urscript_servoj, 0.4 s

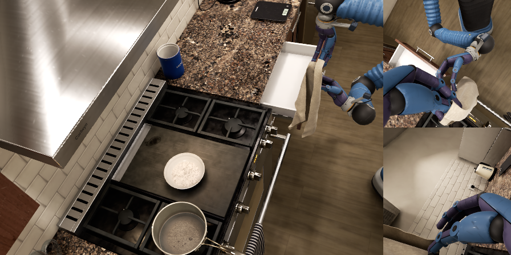R joints 41 17 -35 109 -75 -92 155, 779 -245 1199, 85 -30 43, -33 -94 0, 26, tips 15 21 144, 23 63 142, 6 62 142, -11 63 138. L joints 131 -14 -121 39 -38 97 78, 804 -198 1357, 52 33 -78, 66 42 62, 0, tips 13 -37 144, 23 -45 142, 5 -48 143, -11 -42 138. Torso joints 367. Camera 1418 565 2310, -9 -61 -79, -92 36 -17
servoj([0.7138, 0.2923, -0.6101, 1.8941, -1.3060, -1.6067, 2.7097]) # right
rq_move(198) # right
set_thumb([0.015, 0.021, 0.144]) # right
set_index([0.023, 0.063, 0.142]) # right
set_middle([0.006, 0.062, 0.142]) # right
set_ring([-0.011, 0.063, 0.138]) # right
servoj([2.2794, -0.2486, -2.1128, 0.6860, -0.6633, 1.6938, 1.3686]) # left
rq_move(255) # left
set_thumb([0.013, -0.037, 0.144]) # left
set_index([0.023, -0.045, 0.142]) # left
set_middle([0.005, -0.048, 0.143]) # left
set_ring([-0.011, -0.042, 0.138]) # left
set_torso([0.367])

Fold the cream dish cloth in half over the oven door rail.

servoj([0.7377, 0.2885, -0.5981, 1.8655, -1.2902, -1.5891, 2.7125]) # right
set_thumb([0.015, 0.020, 0.144]) # right
set_thumb([0.017, -0.064, 0.139]) # left
set_index([0.019, -0.031, 0.135]) # left
set_middle([0.005, -0.038, 0.138]) # left
set_ring([-0.011, -0.043, 0.138]) # left
